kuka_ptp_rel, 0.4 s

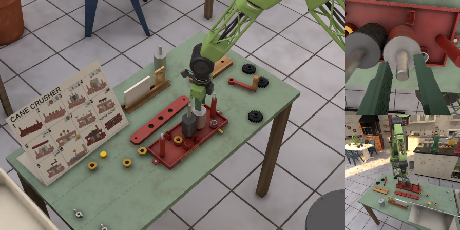R joints -13 41 111 0 28 15, 783 162 139, 0 0 -100, -3 -100 0, 30. Torso joints 716. Base. Camera 383 1374 1499, 26 -62 -74, -92 -40 1

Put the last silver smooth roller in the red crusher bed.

PTP_REL {A1 1.29, A2 -1.91, A3 -2.57, A4 0.04, A5 4.49, A6 -1.34}
GRIP(43.6)
